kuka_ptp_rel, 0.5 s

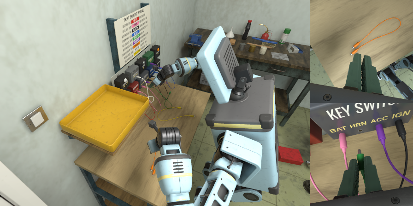R joints 120 43 -99 93 61 -60 58, 675 -241 170, 63 2 -77, 3 -100 0, 10. L joints 118 87 -64 140 -74 83 -164, 352 299 276, 34 -28 -90, -64 -77 0, 4. Torso joints 427. Base. Camera 143 738 981, 34 -67 -66, -89 -46 1

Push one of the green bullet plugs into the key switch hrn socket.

R: PTP_REL {A1 -0.09, A2 0.12, A3 -0.02, A4 0.02, A5 -0.07, A6 0.12, A7 -0.04}
R: GRIP(0.0)
L: GRIP(6.8)
